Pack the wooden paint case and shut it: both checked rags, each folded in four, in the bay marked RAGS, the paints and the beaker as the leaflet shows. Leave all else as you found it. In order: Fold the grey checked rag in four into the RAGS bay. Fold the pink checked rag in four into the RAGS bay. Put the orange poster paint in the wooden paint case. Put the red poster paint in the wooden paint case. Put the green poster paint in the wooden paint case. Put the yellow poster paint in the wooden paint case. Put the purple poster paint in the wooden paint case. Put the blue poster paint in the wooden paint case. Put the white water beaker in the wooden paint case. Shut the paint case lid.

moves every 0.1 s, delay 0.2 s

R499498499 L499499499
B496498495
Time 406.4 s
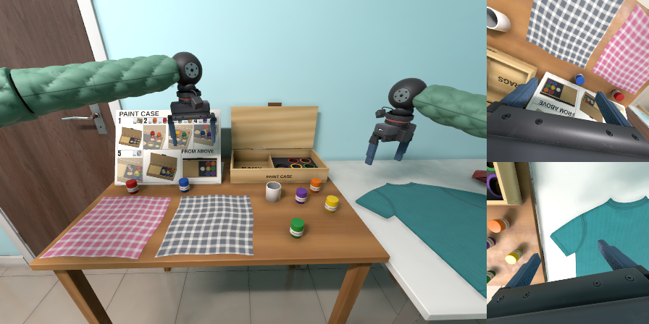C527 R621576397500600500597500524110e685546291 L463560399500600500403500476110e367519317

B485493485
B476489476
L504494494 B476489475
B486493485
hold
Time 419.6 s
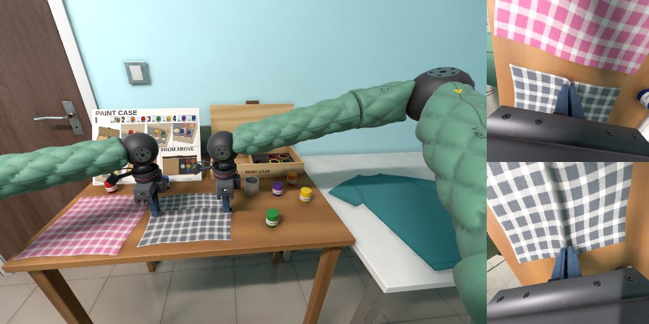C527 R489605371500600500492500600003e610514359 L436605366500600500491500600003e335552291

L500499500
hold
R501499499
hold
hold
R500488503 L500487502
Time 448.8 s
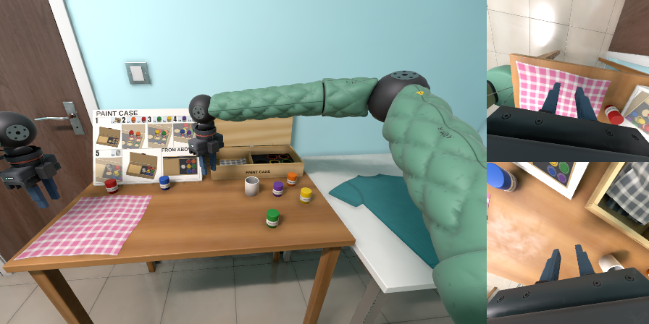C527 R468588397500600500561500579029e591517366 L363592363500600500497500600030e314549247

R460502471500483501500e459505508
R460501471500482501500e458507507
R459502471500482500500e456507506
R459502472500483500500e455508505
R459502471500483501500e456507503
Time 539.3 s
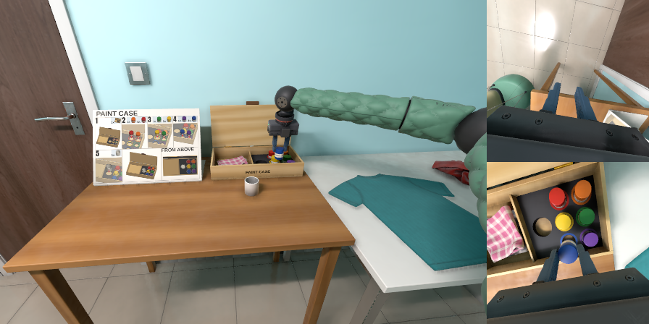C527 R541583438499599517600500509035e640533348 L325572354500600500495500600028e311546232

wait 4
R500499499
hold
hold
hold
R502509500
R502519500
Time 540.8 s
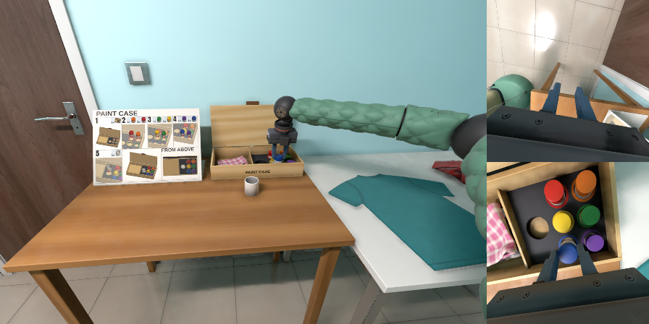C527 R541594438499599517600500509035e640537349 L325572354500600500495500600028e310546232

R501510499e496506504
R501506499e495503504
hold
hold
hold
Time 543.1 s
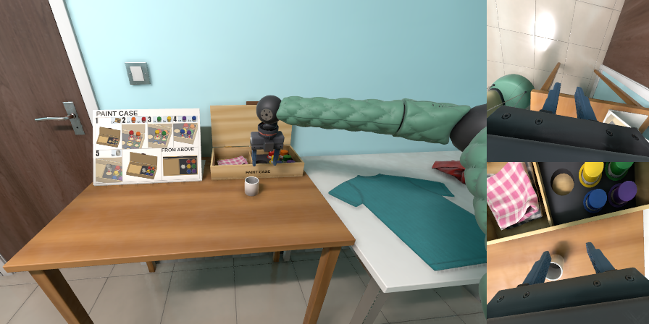C527 R519588411498598518600500510068e636531351 L325572354500600500495500600028e311546232

R487500481
R496500492500500501500
hold
hold
hold
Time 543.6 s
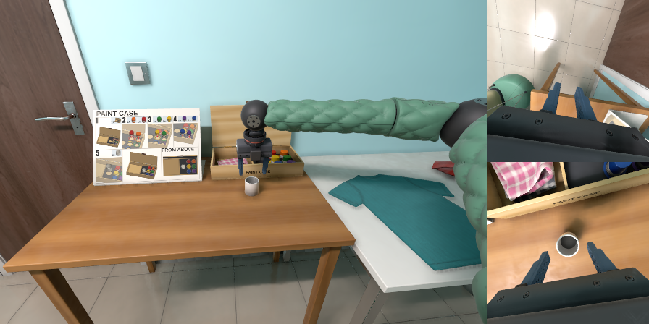C527 R511588400498598518600500509072e633530352 L325572355500600500495500600028e311546232

hold
R500507500
R500515501
R500518501
R500517500
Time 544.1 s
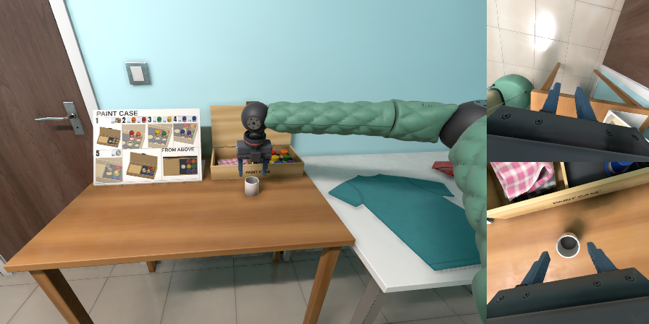C527 R511592401498598517600500510072e633532353 L325572355500600500495500600028e311546232

R500515499e494506505
R501512499e495504504
R501506500
hold
hold
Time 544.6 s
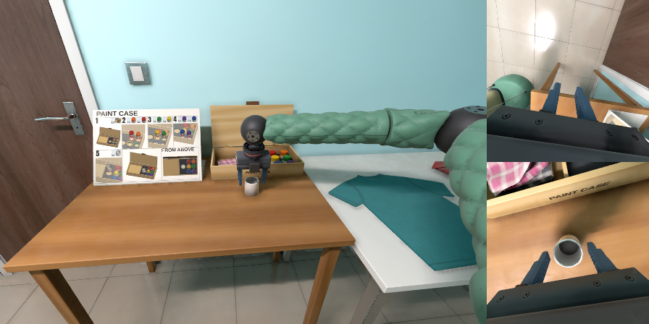C527 R511600401498598517600500510072e633534354 L325572354500600500495500600028e311546232

R501498499500500500476
hold
hold
hold
hold
hold
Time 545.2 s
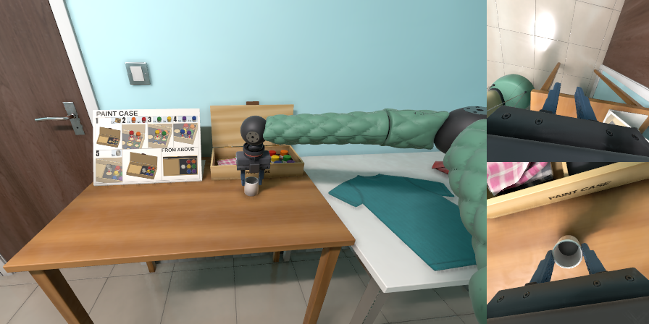C527 R511600401498598517600500510051e632534354 L325572354500600500495500600028e311546232

R501486499
R502471500
R503459503
R503455509e494485500
R507467524e492488502
R511483539e491497505
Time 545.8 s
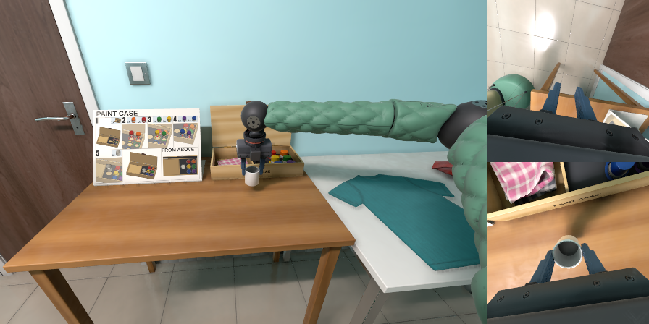C527 R511585403498598517600500510051e632529353 L325572354500600500495500600028e311546232

R514495548e489505508
R514500549e487506509
R514501549e485505510
R514500548e484506511
R514501548e482507512
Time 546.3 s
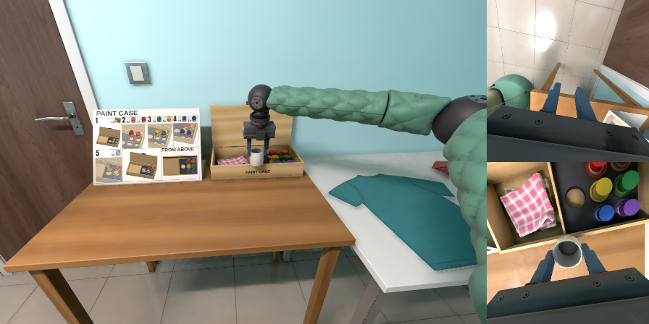C527 R518581428498599516600500510051e629528355 L325572354500600500495500600028e311546232

R513502546e479506513
R511501538
R508500526
R505499513
hold
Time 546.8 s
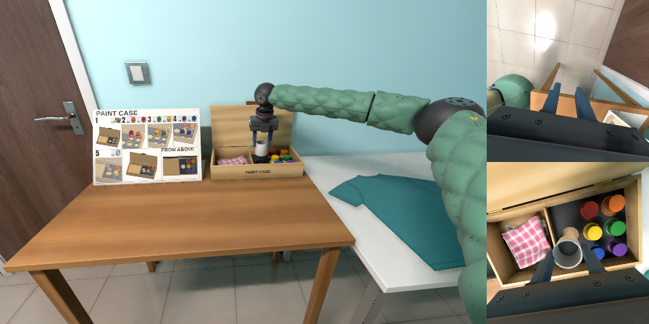C527 R524582450498599517600500510051e622531359 L325572354500600500495500600028e311546232

R501499499
hold
hold
hold
hold
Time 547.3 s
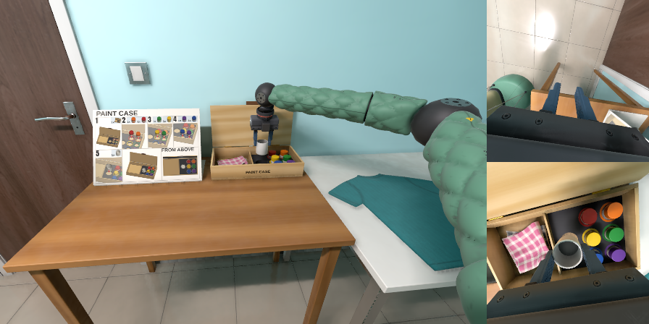C527 R524582451498598517600500510051e622531359 L325572354500600500495500600028e311546232

hold
R501508498
R502519498
R502524498
R501522499
R501518499e493507505
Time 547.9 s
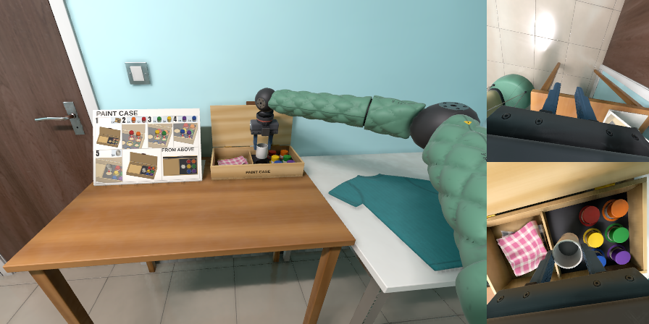C527 R524589451498598517600500510051e623534359 L325572354500600500495500600028e311546232

R501513499
R501510499
R501510499
R501506499
hold
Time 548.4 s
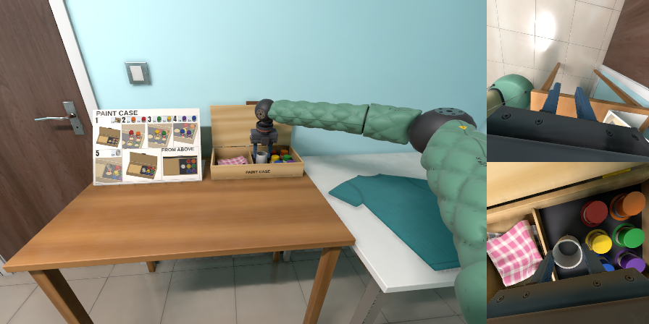C527 R524598451498598517600500509051e623537360 L325572354500600500495500600028e311546232

R501499499
hold
R501499499500500500510
R501499499500500500507
hold
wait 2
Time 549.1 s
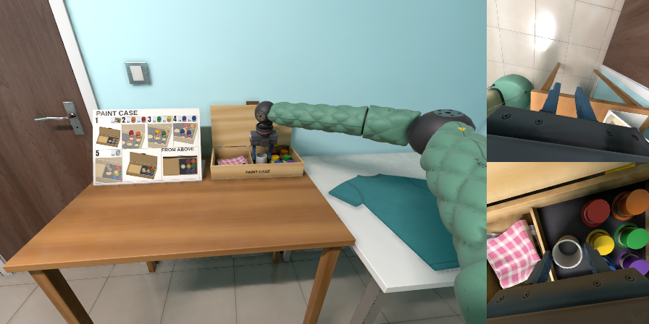C527 R524598451498598517600500509060e623537360 L325572354500600500495500600028e311546232

hold
R501496500
R501485500
R501471500501501500503
R499458501505501501500e494484500
R496451503509500501506
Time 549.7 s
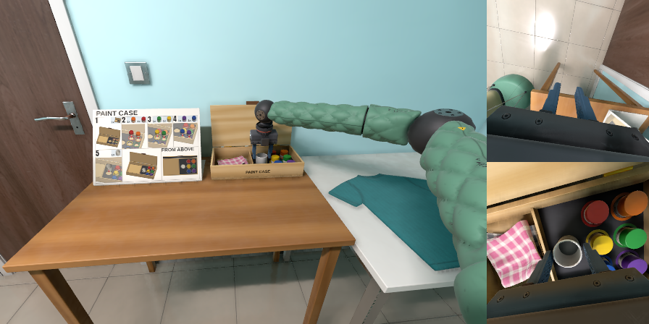C527 R524594451499598517600500509058e623535359 L325572354500600500495500600028e311546232

R494449506513500501500
R492451508517500502505
R492453510518500502500e498485497
R492454512518500502503e495484498
R492454516517500501500e491487501
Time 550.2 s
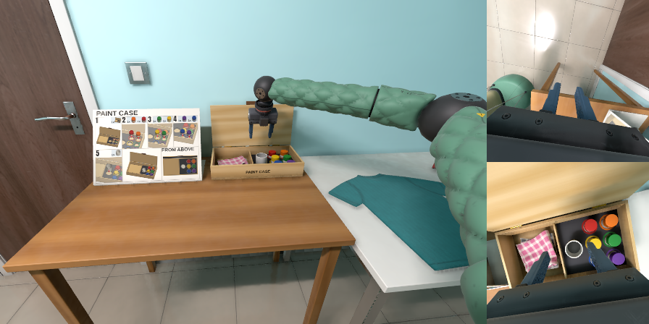C527 R521569454496592539600500509071e624525356 L325572354500600500495500600028e311546232

R492455520515500501500e486489504
R492458527513500501500e481491507
R494461532512500501503e479493508
R495469528510500501500e480495508
R498478520507500501500
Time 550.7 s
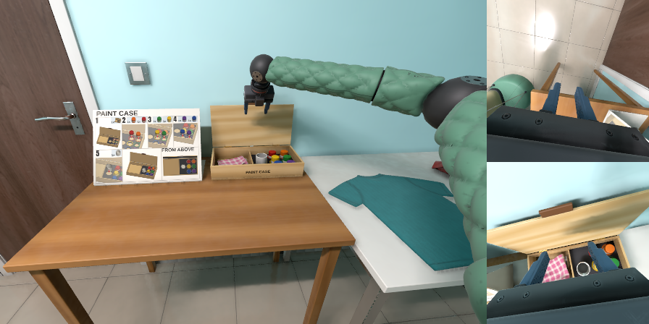C527 R515545467495577564600500509077e619517357 L325572354500600500495500600028e311546232

R500488510504500501500
hold
hold
hold
R501499499
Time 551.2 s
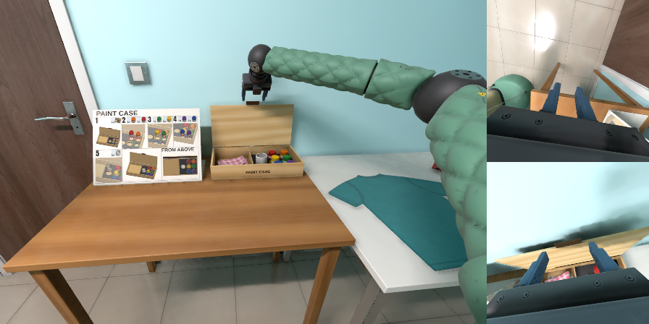C527 R514537474494571570600500509077e617516357 L325572354500600500495500600028e311546232

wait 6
R502499499
hold
hold
hold
R501504505
R501511511
R501513513
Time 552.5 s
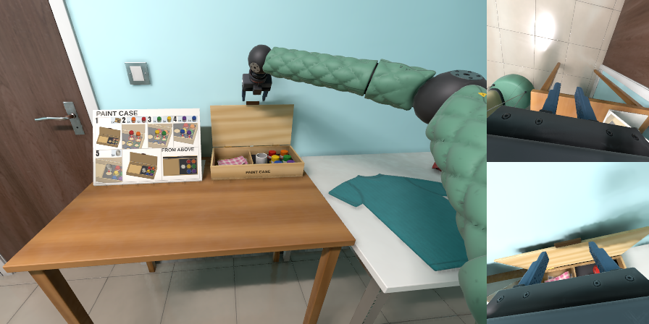C527 R514537474494571570600500509077e616517358 L325572354500600500495500600028e311546232

R502510512
R501505506
hold
hold
R502498499500500500479
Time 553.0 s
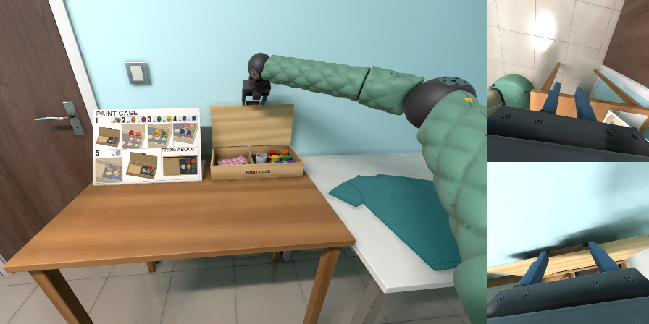C527 R514543480494571570600500509077e614520359 L325572354500600500495500600028e311546231

hold
hold
R501499499
hold
hold
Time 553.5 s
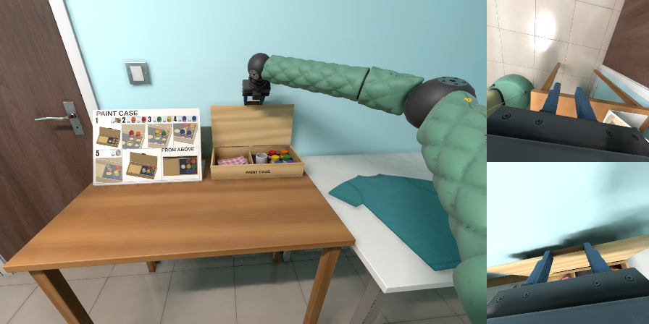C527 R514543480494571570600500509060e614520360 L325572354500600500495500600028e311546232

hold
R503499487501500500500e502500499
R504499474503500500500e512499494
R505501465503500500500e517502492
R506504461502499500500e519504492
R505507461502499501500e519506492
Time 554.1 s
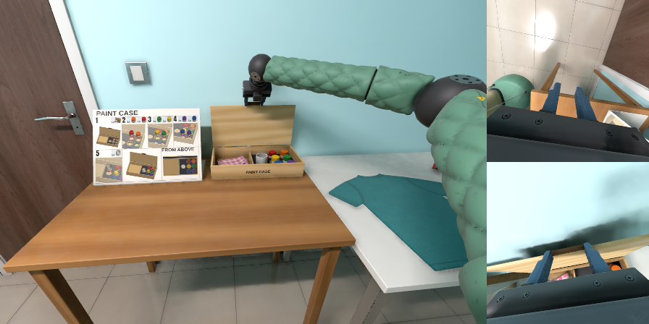C527 R515543471494568573600500509060e621518356 L326572354500600500495500600028e311546232

R505510461503500501500e519508492
R505514463503500500500e516508493
R505517464502500500500e515507493
R505520465502500501500
R505523467503500501500
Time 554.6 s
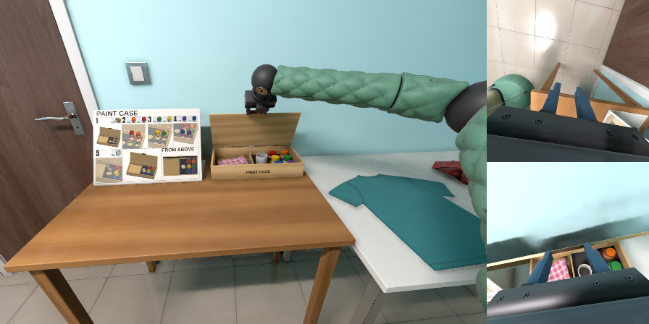C527 R517549450493563577600500509060e633521350 L325572354500600500495500600028e311546232

R505525470503500501500
R505528472502500500500
R505531474503500500500e508513498
R504533476503500501500e507514499
R504535480503500501500e505517501
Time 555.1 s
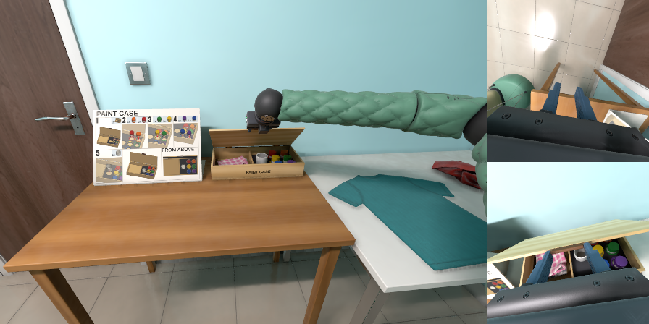C527 R518563434493558581600500509060e641528346 L325572355500600500495500600028e311546232

R503537483503500500500e503518503
R503538486503500500500e499520505
R503537489503500501500e501520504
R503532493503500501500e500518504
R502524496e497514505
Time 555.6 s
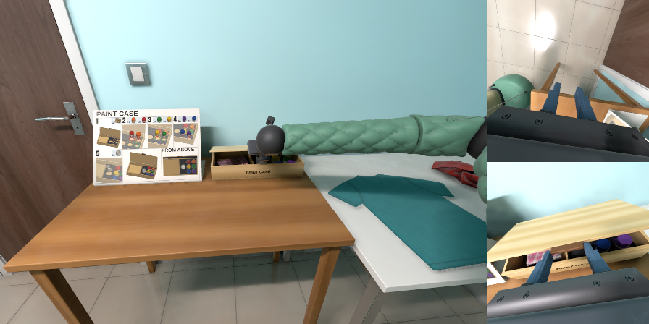C527 R519583425492553585600500509060e645537346 L325572355500600500495500600028e311546233

R502515498501500500500e495509505
R501508499501500500500
R501505500
R502503500
R502502500
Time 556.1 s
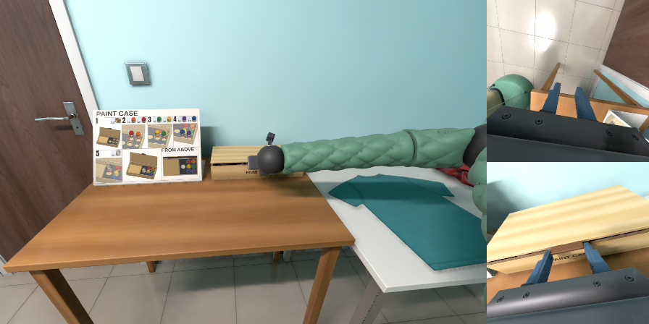C527 R519592424492551586600500509060e644541347 L325572355500600500495500600028e311546232

R502502500501500500500
R501501500
R501501500
R501501500
R501501500
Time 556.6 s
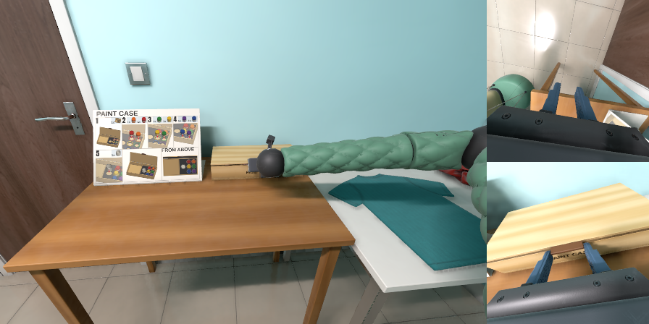C527 R519593424492550586600500509060e644542347 L325572355500600500495500600028e311546232

R501501500
R501501500
R501501500
hold
R501500500
